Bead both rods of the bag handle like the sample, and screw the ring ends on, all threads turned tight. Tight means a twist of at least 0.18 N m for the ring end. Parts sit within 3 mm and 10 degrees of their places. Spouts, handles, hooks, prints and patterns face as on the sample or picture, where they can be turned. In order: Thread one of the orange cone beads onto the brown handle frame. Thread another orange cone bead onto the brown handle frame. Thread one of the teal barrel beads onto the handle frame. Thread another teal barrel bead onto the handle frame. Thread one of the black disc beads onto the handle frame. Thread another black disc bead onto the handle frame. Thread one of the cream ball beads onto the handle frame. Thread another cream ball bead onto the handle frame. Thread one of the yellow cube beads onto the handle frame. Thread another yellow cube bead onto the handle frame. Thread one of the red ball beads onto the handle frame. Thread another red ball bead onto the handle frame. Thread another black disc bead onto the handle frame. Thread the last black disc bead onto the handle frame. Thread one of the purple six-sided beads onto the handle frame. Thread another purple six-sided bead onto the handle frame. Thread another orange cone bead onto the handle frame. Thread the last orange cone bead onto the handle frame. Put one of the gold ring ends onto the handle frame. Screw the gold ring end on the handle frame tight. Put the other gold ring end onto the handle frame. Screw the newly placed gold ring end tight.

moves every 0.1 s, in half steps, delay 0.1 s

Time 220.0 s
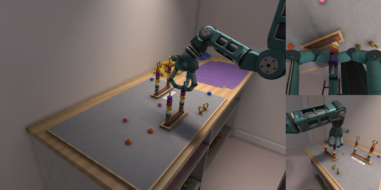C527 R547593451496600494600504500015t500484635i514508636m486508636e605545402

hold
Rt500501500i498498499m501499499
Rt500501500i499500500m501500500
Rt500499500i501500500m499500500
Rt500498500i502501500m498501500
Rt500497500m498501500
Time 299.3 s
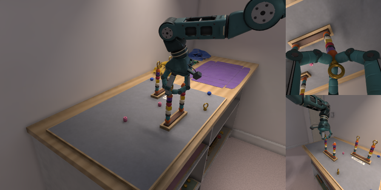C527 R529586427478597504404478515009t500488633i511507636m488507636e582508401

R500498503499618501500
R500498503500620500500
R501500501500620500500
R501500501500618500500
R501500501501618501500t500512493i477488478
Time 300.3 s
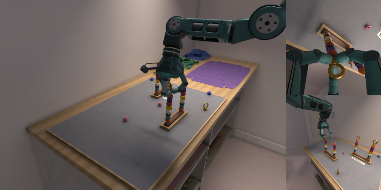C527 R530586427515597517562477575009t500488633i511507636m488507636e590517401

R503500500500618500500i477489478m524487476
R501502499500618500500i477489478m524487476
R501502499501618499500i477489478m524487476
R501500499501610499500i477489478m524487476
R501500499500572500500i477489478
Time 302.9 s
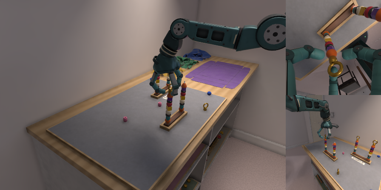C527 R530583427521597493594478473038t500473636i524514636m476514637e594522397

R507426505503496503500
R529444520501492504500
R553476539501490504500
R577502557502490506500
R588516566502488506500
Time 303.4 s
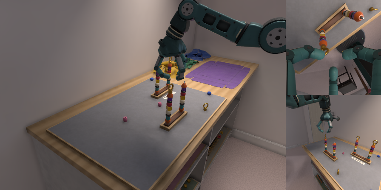C527 R535570431518598496596481477038t500473636i524514636m476514637e598525398

R594524569502486506500
R592528568504486507500
R591534566504488507500
R588538566504488507500
R585546563504486507500
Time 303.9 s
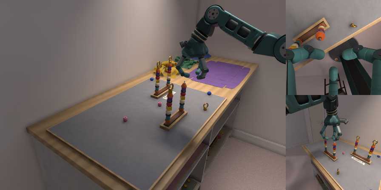C527 R561578450511599501599489489038t500473636i524514636m476514637e618534402

R580554560504486507500
R566568551504488507500
R553580539504488507500
R533592522504488507500
R514596509504488507500
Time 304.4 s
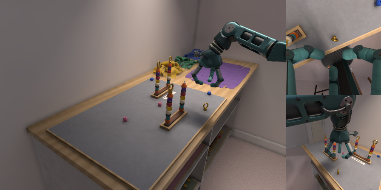C527 R578595463504600505600496500038t500473636i524514636m476514637e628537404

R501584501504490504500
R500560500503494503500
R500532500503496503500
R500510500
hold
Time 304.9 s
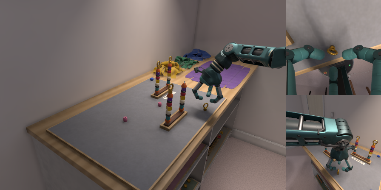C527 R579611464500600507600500507038t500473636i524514636m476514637e628536405

hold
hold
R500522500
R500546500
R500558500
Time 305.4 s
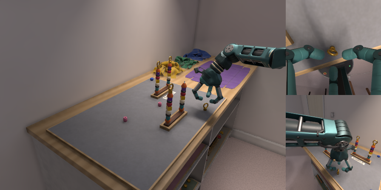C527 R579614463500600507600500507038t500473636i524514636m476514637e627535407

R500556500
R500542500
R500526500
R500510500
hold
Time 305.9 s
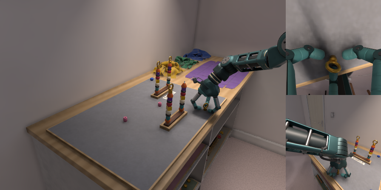C527 R579624464500600507600500507038t500473636i524514636m476514637e624532412

hold
R500502500
Rm499501500
hold
Rt500504500i498499500m502499500
Rt500505500i496498500m504498500
Rt500505500
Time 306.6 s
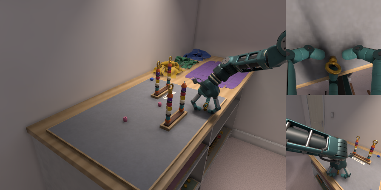C527 R579625463500600507600500507034t500475636i522513636m478513636e624531412

Rt500504500i496498500m504498500
Ri496498500m504498500
Rt500503500i496498500
Rt500503500i496498500m504498500
Rt500503500i496498500m504498500
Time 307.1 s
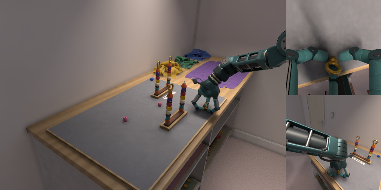C527 R579625464500600507600500507023t500480636i517510636m482510636e624531412

Rt500504500i496498500
Rt500504500i496498500m504498500
Rt500504500i496498500m504498500
Rt500504500i496498500
Rt500500499i499499499m501500499
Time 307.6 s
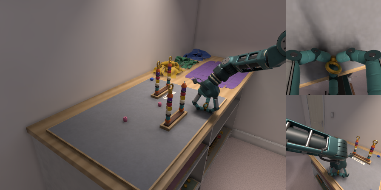C527 R579625464499600507600500507013t500485637i513507637m487508637e624531412

Rt500502498i497498497m503498497
R500498500t500503497i495497496m505497496
R500482500
R497466500500502500500
R484452506500504500500
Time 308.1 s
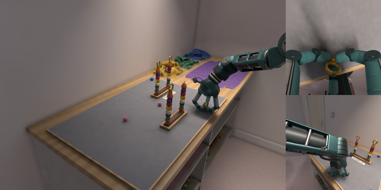C527 R579622464500600507600500507012t500485636i512507636m487507635e625532411

R468442512500508500500
R446432521500510500500
R433426524500512500500
R428418518500514500500
R432416507500514500500
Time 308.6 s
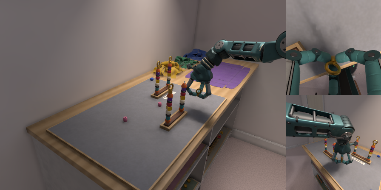C527 R565604468500600507600500497012t500485636i512507636m487507635e620531410

R437412486500514500500
R445414468500514500500
R452416452500514500500
R460420442499514501500
R465432440497512500500
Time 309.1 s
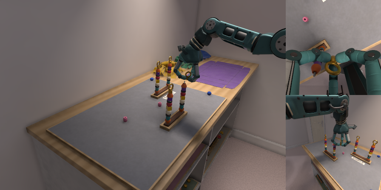C527 R552583461501600508599500486012t500485636i512507636m487507635e614531407

R472448447499510499500
R482476465499508499500
R493502483500506500500
R498510494
hold
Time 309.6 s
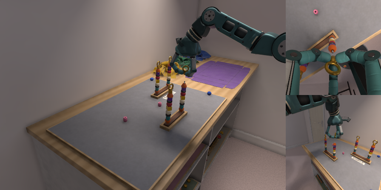C527 R547576451501600507598500478012t500485636i512507636m487507635e612532401

hold
hold
R500502500499498501500
R500508500
R501512501497496503500
R501512501498496504500
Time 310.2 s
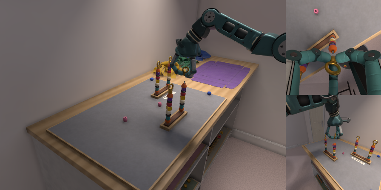C527 R547577451501600506598501479012t500485636i512507636m487507635e613532402

R500512500498496504500
R500512500
R500512500499498501500
R500510500
R500512500
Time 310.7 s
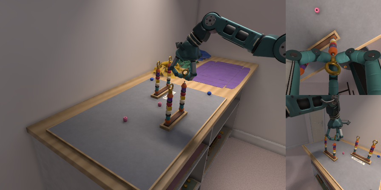C527 R547580451498600504598503482012t500485636i512507636m487507635e614533402

R500512500
R500512500
R500510500
R500512500
R500512500
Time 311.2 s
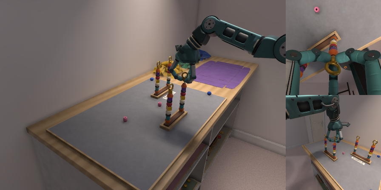C527 R547583452498600505598503482012t500485636i512507636m487507635e614533401

R500500500
Rm503497500
Rm503497499
hold
Rm504496497
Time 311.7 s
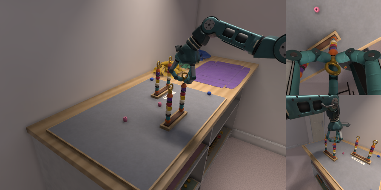C527 R547583452498600504598503482012t500485636i512507636m487507636e614533402

hold
hold
R501504499
R501508499
R501510499
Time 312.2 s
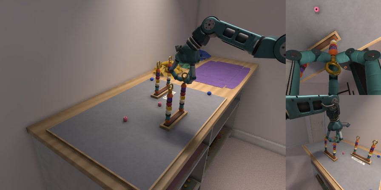C527 R547583451498600504598503482012t500485636i512507636m487507635e614533401

Rm504496497
Rm504496497
R501498501i496497497m504496497
Ri496497497m504496497
Rt500502499i498498499m502498499
Rt500501500i499500500m501500500
Rt500499500i501500500m499500500
Rt500498500i501501500m499501500
Rt500497499i502501499m498501499
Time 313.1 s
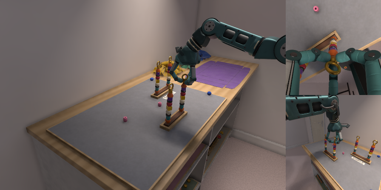C527 R547584451498600504598503482015t500484637i513507636m486508636e614533401

hold
hold
hold
R500500500500480497500
R501502499499436490500
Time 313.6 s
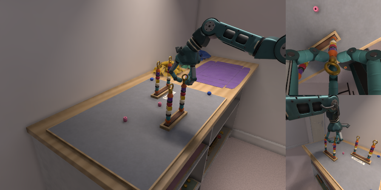C527 R547584451499600505599502487018t500482636i514508636m485509635e614533402

R499500499500398484500i501501500
R497500500501382483500t500500501m500500501
R497500500504382483500i502501501
R499500499506382486500m499500501
R499498499511382488500
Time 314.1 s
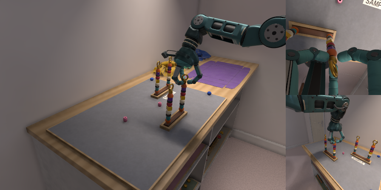C527 R548585451507599511565488575019t500482636i516509636m485509636e603521413

R500498497513380491500
R500498500512382492500
R500500500507384496500
R499500501501388499500
R500500500500388500500
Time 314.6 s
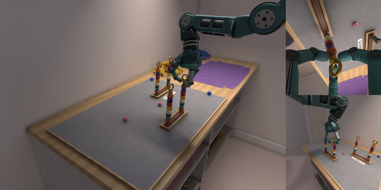C527 R547585452493598520468478592020t500482637i516509636m484509636e595513414

R499500499500388500500
R499500499499388499500
R499500499499386499500
R499500499500386500500
R499502499500388500500
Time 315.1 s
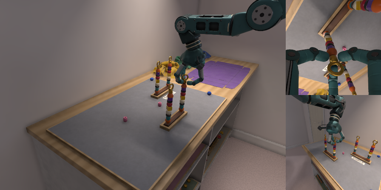C527 R547585451480598507407479531020t500482637i516509636m484509636e593511414

R500500500501388499500
R500500500501386499500
R500500497500386500500
R500500497500388500500
R501500499500388500500
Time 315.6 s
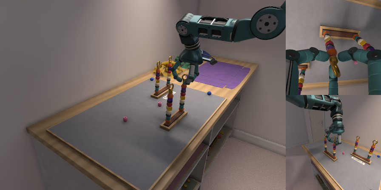C527 R547585451485598485431479431020t500482637i516509636m484509636e596518408

R501500499500388500500
R500500500500388500500
R500502500501408499500
R501500501503450500500
R501500499501484501500
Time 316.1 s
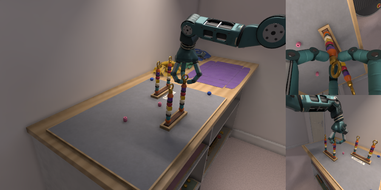C527 R547585450501598480502480402020t500482637i516509636m484509636e600522406

hold
hold
Rt500505500i496498500m504498500
hold
Rt500505500i496497500m504498500
Rt500499500i498499500m501500500
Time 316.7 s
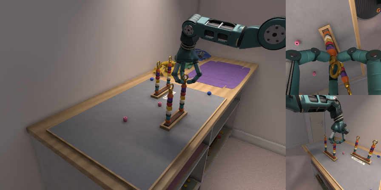C527 R547585450501598480504480402014t500486637i513508637m486508637e601523405

Rt500502498i497498497m503498497
Rt500505496i493496495m507496495
Rt500508495i491495493m510494493
Rt500507496m509495494
R500498500500520500500t500506496
R500498500499564501500
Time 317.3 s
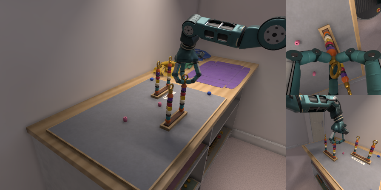C527 R547585450500598480503480402011t500486636i512507636m488507636e601523405

R500498500499598501500
R500500500500610500500
R500500500499614499500
R500498500499614499500
R501498501500614500500
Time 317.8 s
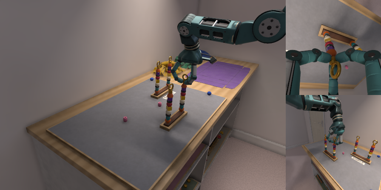C527 R547585450483598488420479444011t500486635i512507636m488507636e596518409

R499498501500614500500
R499498501500612500500
R501500501500612500500
R501500501500614500500
R501498501500614500500
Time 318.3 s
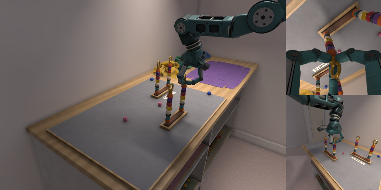C527 R547585451481598509410479538011t500486635i512507636m488507636e593512413

R501498501500614500500
R501500501499614501500
R501500501499614501500
R501498501500614500500
R500498500500612500500
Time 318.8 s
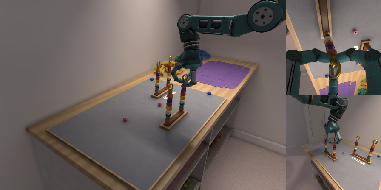C527 R547585451495598520475479595011t500486635i512507636m488507636e595513415

R500498500501612501500
R503500500501612501500
R503500500500614500500
R503500500499614501500
R501498501501614501500
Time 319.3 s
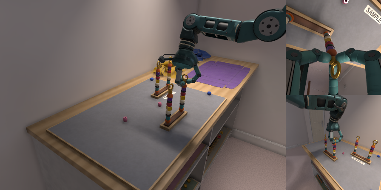C527 R548585451516598513574479564011t500486635i512507636m488507636e601520411

R501500501501612501500
R501498499500612500500
R501498499500614500500
R499500499500614500500
R499500499501592501500
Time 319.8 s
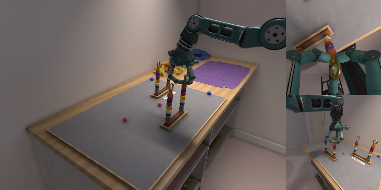C527 R548585451521598496596479480011t500486635i512507636m488507636e604524408

R499498499501550501500t500505497m508494494
hold
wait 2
Rt500506497i493495495m508494494
R503498500i493495495m508494494
R504498499i493495495m508494494
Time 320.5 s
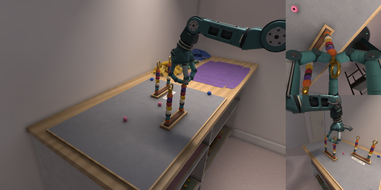C527 R548585451518598490585480451011t500486636i512507636m488507636e604525406

Ri493495495m508494494
Ri493495495m508494494
R500498500i493495494m508494493
Ri493495494m508494493
Rt500503498i496497497m504496497
R500498500500496500500t500501500i499500500m501500500
R500498500500474500500t500499500i501500500m499500500
R501498501499438499500t500498500i501501500m499501500
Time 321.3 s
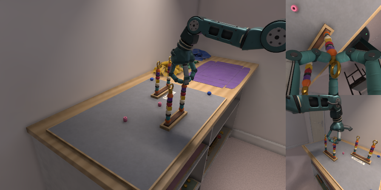C527 R548585450518598491588480457013t500485636i513508637m487508637e604525406

R501500501499408499500t500498499i502501499m498501499
R500500500500392500500t500498499
R500500500500388500500t500498500m499501499
R500500500500386500500
R499500501500386500500
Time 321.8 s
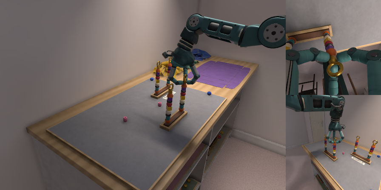C527 R548585451519598510587478545018t500482636i515509636m485509636e602522410

R499500501499388501500
R499500501499388501500
R501500501500386500500i501501501m499500501
R500498500500386500500
R500500500500388500500
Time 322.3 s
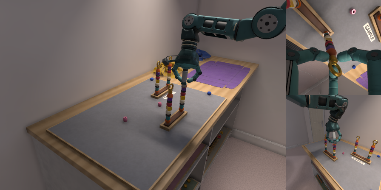C527 R548585451503598521518479596019t500482636i515509636m484509636e599517413

R497500500500388500500
R497500500501386499500
R499498499500386497500
R499498499499386499500
R499500499500388500500
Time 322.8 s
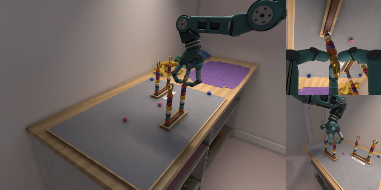C527 R547585451485598514428479566020t500482636i516509636m484509636e594512414

R499500499500386500500
R500500497500386500500
R500500500500386500500
R500502500501386499500
R500500500501388499500
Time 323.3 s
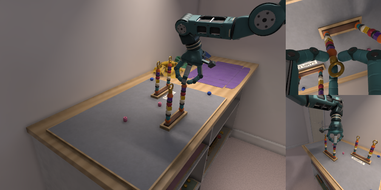C527 R547585451480598492409479464020t500482636i516509636m484509636e595516410

R500500497500386500500
R500500497500386500500
R501500499500386500500
R501500499500388500500
R503500500500408500500
